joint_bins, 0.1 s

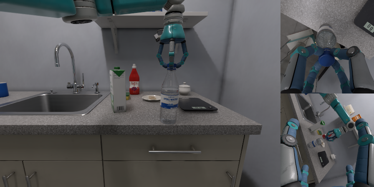R joints 37 28 -1 138 88 -67 72, 328 -71 322, 15 99 -7, 96 -13 27, 126, tips 0 -73 123, 72 0 123, 0 72 123, -72 0 123. L joints 93 61 -73 76 -79 98 66, 537 306 213, 2 -1 -100, 87 49 1, 24, tips 0 17 121, 18 0 120, 0 -20 121, -19 0 121. Torso joints 472. Camera 139 65 210, 69 69 -21, 71 -71 0

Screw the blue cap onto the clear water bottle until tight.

128 128 128 128 128 128 128 255 128 128 128 128 128 128 128 128 128 128 128 128 127 127 130 128 127 129 92 18 128 128 128 128 128 128 128 128 128 128 128 128 128
